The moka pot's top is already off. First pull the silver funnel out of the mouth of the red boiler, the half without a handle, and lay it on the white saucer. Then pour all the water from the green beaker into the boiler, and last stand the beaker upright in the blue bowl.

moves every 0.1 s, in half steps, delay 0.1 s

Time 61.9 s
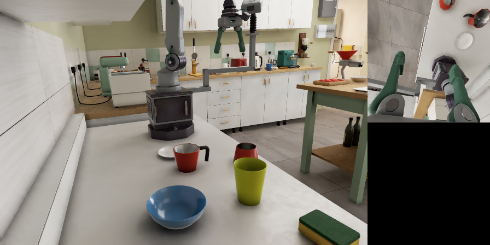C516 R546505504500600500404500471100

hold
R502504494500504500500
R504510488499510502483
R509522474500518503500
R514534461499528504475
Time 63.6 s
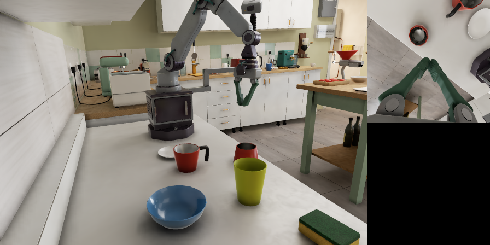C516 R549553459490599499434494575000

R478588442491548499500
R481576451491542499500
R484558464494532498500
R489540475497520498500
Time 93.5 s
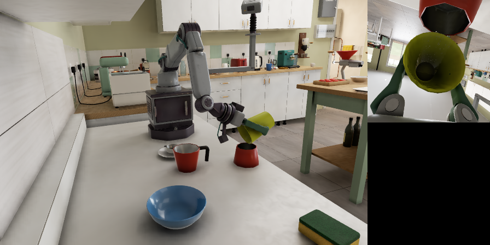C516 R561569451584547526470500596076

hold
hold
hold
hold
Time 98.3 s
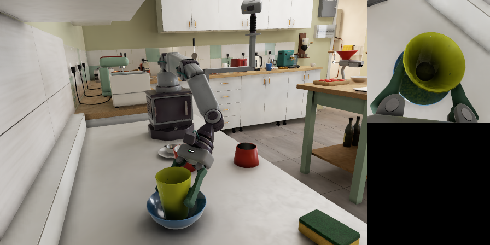C516 R488584374449564443425500566076

R500502500
R500508500
R500512500
R500512500
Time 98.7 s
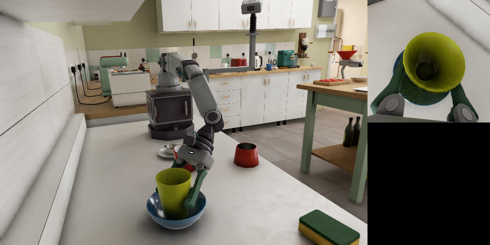C516 R488585374449565443425500566076

R500510500
R500512500
R500500500
hold
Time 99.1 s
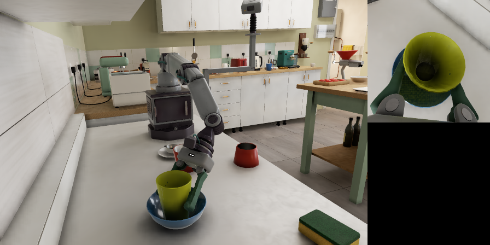C516 R488586374449564443425500566076

hold
R500500500
hold
hold
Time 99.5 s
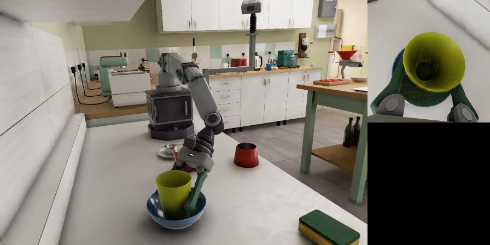C516 R488586374449564443425500566076

R500500500500500500516
hold
hold
hold
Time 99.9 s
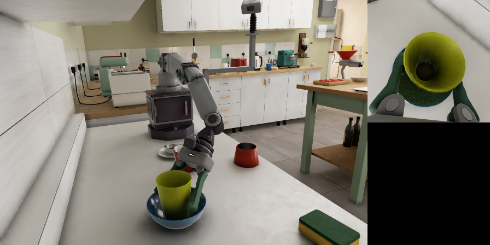C516 R488586374449564443425500566092

hold
R504494505
R509486509
R511480513
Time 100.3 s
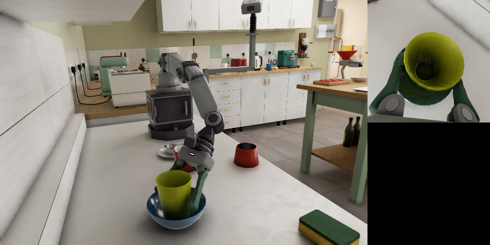C516 R489585375449564443425500566092

R511476513
R514472515
R516466519500500500508
R517460520
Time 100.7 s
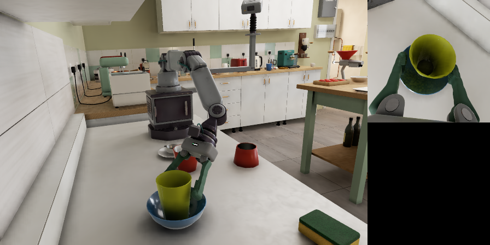C516 R491579378450564442425500566097

R517454520
R518452523503502500500
R518450523505502496500
R518450523510502493500
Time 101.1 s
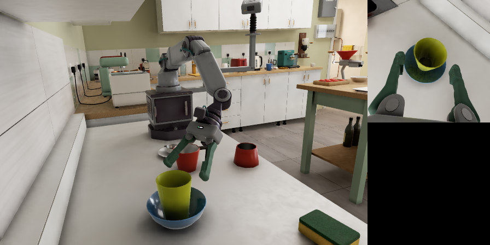C516 R496569383450566444425500566100

R518452523514502491500
R520456524515500489500
R521460522514498488500
R514474515510498490500
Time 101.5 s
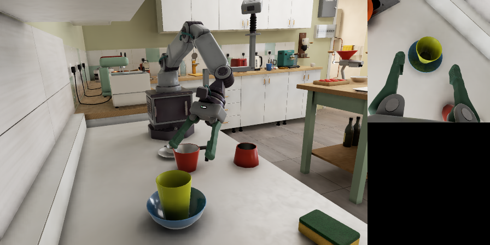C516 R500559388456575451425500566100

R506490505
hold
R500500500
hold
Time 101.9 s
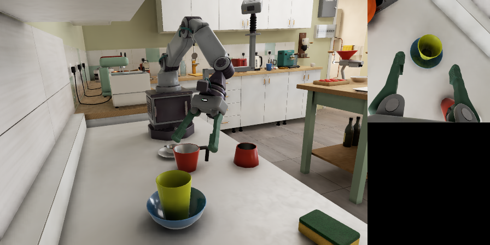C516 R501557388458577452425500566100

hold
hold
hold
hold
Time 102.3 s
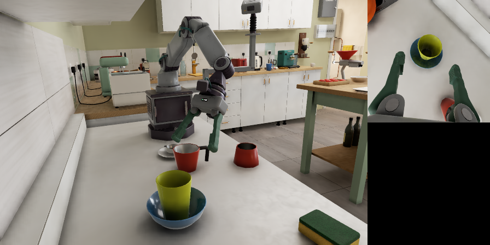C516 R501557388458577452425500566100

hold
hold
hold
hold
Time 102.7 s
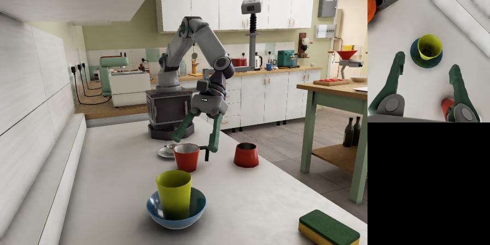C516 R501557388458577452425500566100

hold
hold
hold
hold
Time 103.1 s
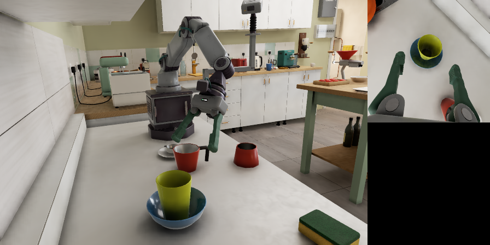C516 R501557388458577452425500566100

done
